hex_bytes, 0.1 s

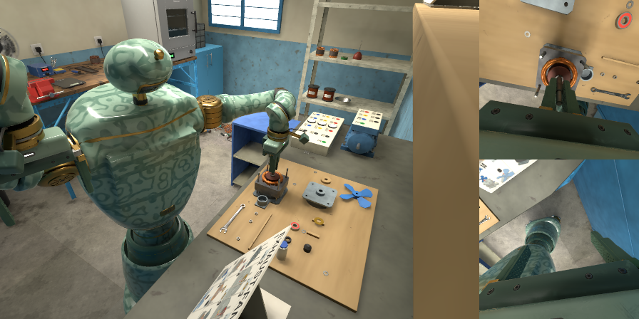R -322 317 327, 0 100 0, -72 0 -69, 110. L 135 508 710, 0 100 0, -50 0 -86, 12. Base. Camera 633, 2 56 83, 100 -3 0

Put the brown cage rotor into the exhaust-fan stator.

8008008008008008000008007FF816800800800FF2800800800
